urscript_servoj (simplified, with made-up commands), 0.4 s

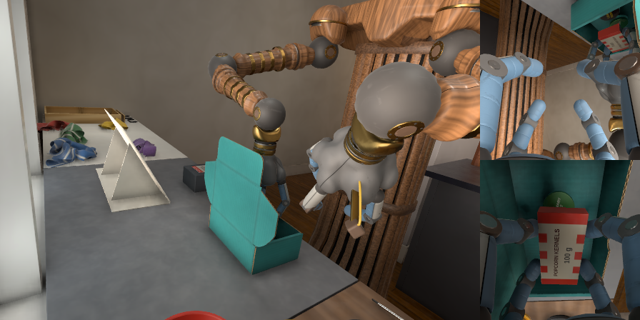R joints 17 77 -105 97 75 -78 -50, 593 64 957, -1 -1 -100, -68 73 0, 70, tips 0 -45 177, 47 5 178, 5 45 177, -44 -4 177. L joints 57 73 -87 82 118 -106 -148, 597 298 1124, -53 -51 -68, 83 -16 -53, 68, tips 0 43 179, 44 0 179, 0 -44 179, -44 0 179. Torso joints 477. Base. Camera 1061 598 1323, -57 -77 -29, -82 56 11
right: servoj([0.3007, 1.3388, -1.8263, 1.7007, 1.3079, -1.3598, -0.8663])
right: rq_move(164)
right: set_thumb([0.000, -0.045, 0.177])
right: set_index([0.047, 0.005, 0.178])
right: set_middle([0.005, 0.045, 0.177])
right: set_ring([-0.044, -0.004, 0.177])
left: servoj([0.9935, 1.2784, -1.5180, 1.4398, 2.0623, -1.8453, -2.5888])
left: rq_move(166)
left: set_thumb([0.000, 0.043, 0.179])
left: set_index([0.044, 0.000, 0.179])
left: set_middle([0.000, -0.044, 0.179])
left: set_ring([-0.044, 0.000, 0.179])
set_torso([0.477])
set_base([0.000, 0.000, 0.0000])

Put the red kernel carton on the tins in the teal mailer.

right: servoj([0.2930, 1.2770, -1.8666, 1.6478, 1.2381, -1.3114, -0.8799])
right: rq_move(183)
right: set_thumb([0.001, -0.030, 0.172])
right: set_index([0.024, -0.014, 0.168])
right: set_middle([-0.013, 0.025, 0.170])
right: set_ring([-0.026, 0.013, 0.169])
left: servoj([0.9940, 1.2776, -1.5184, 1.4385, 2.0620, -1.8458, -2.5904])
left: set_index([0.043, 0.000, 0.179])
left: set_ring([-0.043, 0.000, 0.179])
set_base([0.000, 0.000, 0.0001])
